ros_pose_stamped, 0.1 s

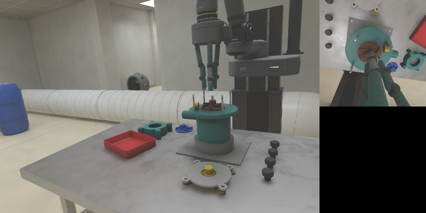R 529 -53 991, 0 0 -100, 84 -55 0, 23. Camera 1204 192 1104, -81 -54 -23, -54 84 -9
pose: {position: {x: 0.5289, y: -0.0527, z: 0.9908}, orientation: {x: -0.880, y: -0.476, z: 0.001, w: 0.000}}
gripper: {position: 0.0233}

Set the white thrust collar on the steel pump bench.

pose: {position: {x: 0.5647, y: -0.0727, z: 1.0168}, orientation: {x: -0.873, y: -0.487, z: 0.004, w: 0.004}}
gripper: {position: 0.0139}
